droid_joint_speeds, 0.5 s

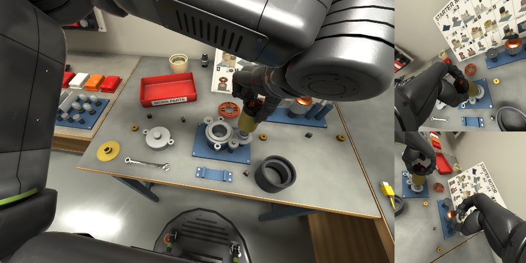R joints 118 67 -79 103 111 -80 -9, 463 -274 1062, 0 0 -100, 65 76 0, 23, tips 15 27 125, 23 66 126, 6 66 126, -10 40 66, -22 39 59. L joints 131 2 -94 108 89 -98 121, 390 -65 996, -1 0 -100, -95 -32 0, 39, tips 16 -19 124, 25 -73 125, 9 -74 125, -10 -43 56, -22 -42 51. Torso joints 195. Base. Camera 140 11 1265, 53 12 -84, 17 -98 -3

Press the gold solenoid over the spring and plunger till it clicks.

[0.00, 0.00, 0.00, 0.00, 0.00, 0.00, 0.00, 0.76, 0.000, 0.000, 0.000, 0.000, 0.000, 0.000, 0.000, 0.000, 0.000, 0.000, 0.000, 0.000, 0.000, 0.000, 0.000, -0.08, 0.00, -0.06, 0.07, -0.10, 0.07, 0.04, 0.75, 0.000, 0.000, 0.000, 0.000, 0.000, 0.000, 0.000, 0.000, 0.000, 0.000, 0.000, 0.000, 0.000, 0.000, 0.000, 0.000, 0.000, 0.000, 0.000]
